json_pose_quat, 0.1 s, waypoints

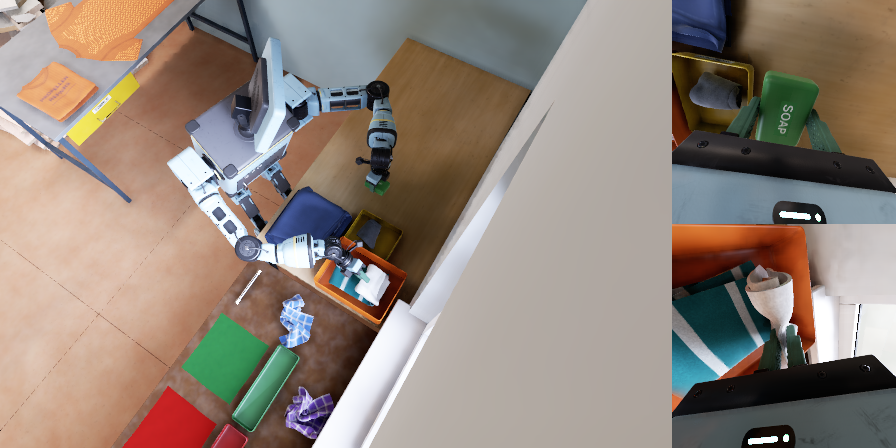R 728 -8 132, 69 18 -70, 68 18 71, 9. L 472 312 181, 0 0 -100, -21 98 0, 63. Base. Camera 1000 -356 1725, -30 25 -92, 68 73 -3
{"right": {"position": [0.728, -0.008, 0.132], "rotation": [0.237, 0.566, 0.729, 0.304], "gripper": 0.009}, "left": {"position": [0.472, 0.312, 0.181], "rotation": [0.002, 0.105, -0.994, 0.000], "gripper": 0.063}, "base": [0.000, 0.000, 0.000]}

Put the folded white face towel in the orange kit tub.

{"right": {"position": [0.725, -0.009, 0.131], "rotation": [0.237, 0.566, 0.726, 0.310], "gripper": 0.006}, "left": {"position": [0.473, 0.312, 0.181], "rotation": [0.001, 0.102, -0.995, 0.000], "gripper": 0.053}}
